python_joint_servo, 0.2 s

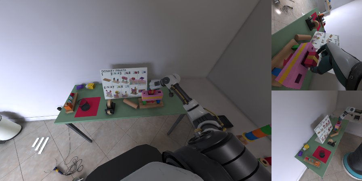R joints 10 47 99 71 -65 -75, 508 -401 204, 48 -17 -86, 35 94 1, 35, tips 15 12 124, 15 78 125, 6 45 63, -10 42 56, -22 42 51. Torso joints 445. Base. Head -25 46. Camera 64 -40 769, 63 -29 -72, -42 -91 0
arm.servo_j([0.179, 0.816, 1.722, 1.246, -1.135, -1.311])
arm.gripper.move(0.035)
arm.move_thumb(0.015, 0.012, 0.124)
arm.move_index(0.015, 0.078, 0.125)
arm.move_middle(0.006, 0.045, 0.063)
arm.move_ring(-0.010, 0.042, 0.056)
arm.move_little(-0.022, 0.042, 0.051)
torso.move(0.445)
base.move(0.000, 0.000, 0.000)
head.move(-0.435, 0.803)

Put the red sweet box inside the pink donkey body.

arm.servo_j([0.178, 0.818, 1.723, 1.247, -1.134, -1.311])
arm.gripper.move(0.020)
arm.move_thumb(0.017, 0.024, 0.123)
arm.move_index(0.016, 0.066, 0.124)
arm.move_ring(-0.011, 0.043, 0.056)
